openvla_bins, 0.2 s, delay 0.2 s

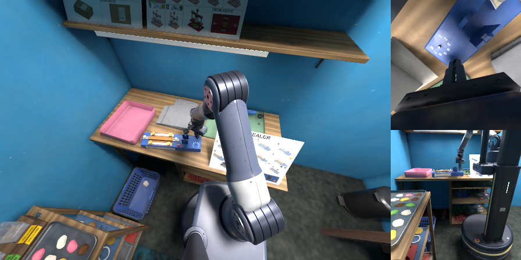R 13 41 861, 0 55 83, -82 -47 31, 5. Base. Head 14 56. Camera 1605, 0 -56 -83

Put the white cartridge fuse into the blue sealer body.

128 128 128 128 128 128 96 128 128 128 128 128
